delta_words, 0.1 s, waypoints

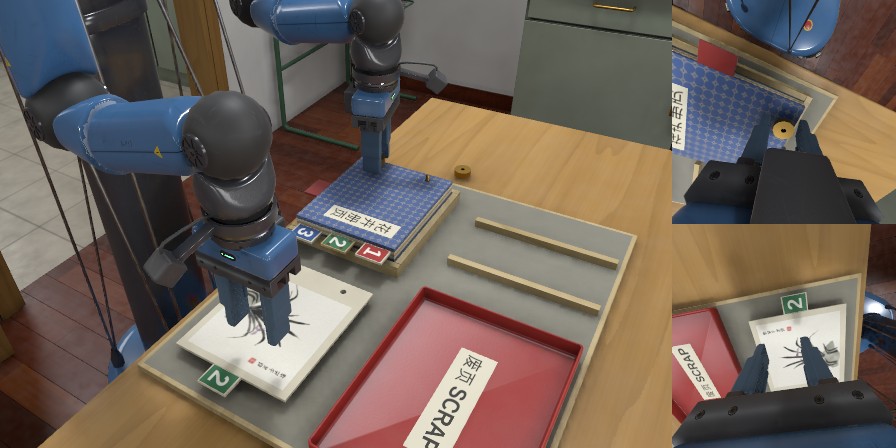R -102 468 459, 0 100 0, -84 0 54, 45. L 46 492 835, 0 100 0, 33 0 94, 37. Base. Camera 558, -2 60 80, 100 4 0

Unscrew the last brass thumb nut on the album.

R up 1 L right 1 cw 1 close 18 B500500500
